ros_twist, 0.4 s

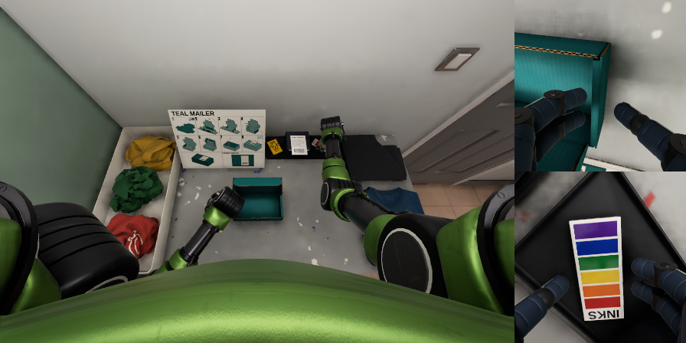R 662 -350 33, -1 -2 -100, -82 57 0, 58, tips 0 -38 145, 12 37 146, -12 37 146. L 305 114 96, 18 -19 -96, 2 98 -19, 26, tips 0 22 146, 12 -21 147, -12 -21 146. Base. Head 0 65. Camera 94 0 903, 42 0 -91, 0 -100 0

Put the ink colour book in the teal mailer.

right_twist: {linear: {x: 0.000, y: 0.000, z: -0.018}, angular: {x: 0.00, y: 0.00, z: 0.00}}
right_gripper: {position: 0.058}
right_thumb: {thumb_x: 0.000, thumb_y: 0.000, thumb_z: 0.000}
right_index: {index_x: 0.000, index_y: 0.000, index_z: 0.000}
right_middle: {middle_x: 0.000, middle_y: 0.000, middle_z: 0.000}
left_twist: {linear: {x: 0.054, y: 0.071, z: -0.007}, angular: {x: -0.95, y: 0.12, z: -0.08}}
left_gripper: {position: 0.026}
left_thumb: {thumb_x: 0.000, thumb_y: 0.000, thumb_z: 0.000}
left_index: {index_x: 0.000, index_y: 0.000, index_z: 0.000}
left_middle: {middle_x: 0.000, middle_y: 0.000, middle_z: 0.000}
cmd_vel: {linear: {x: 0.000, y: 0.000}, angular: {z: 0.000}}
head: {pan: 0.00, tilt: 0.00}
